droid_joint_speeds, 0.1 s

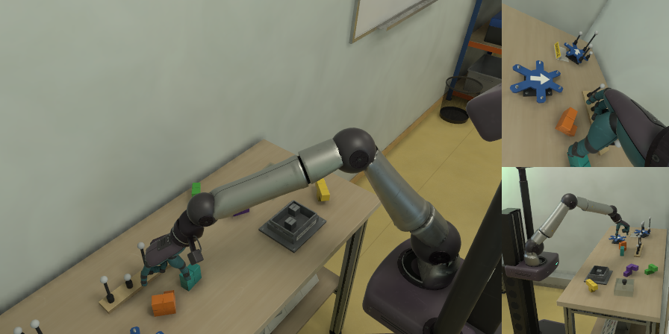R joints -36 43 19 69 -16 34 4, 503 507 119, -1 -1 -100, 61 79 -1, 62, tips 15 -6 124, 16 99 125, 6 44 74, -10 40 66, -21 39 60. Torso joints 620. Base. Camera -112 839 1008, 54 -56 -63, -72 -69 -1

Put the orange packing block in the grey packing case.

[-0.02, 0.06, 0.00, -0.06, 0.00, -0.01, -0.01, 0.36, 0.000, 0.000, 0.000, 0.000, 0.000, 0.000, 0.000, 0.000, 0.000, 0.000, 0.000, 0.000, 0.000, 0.000, 0.000, 0.000, 0.000, 0.000, 0.00]
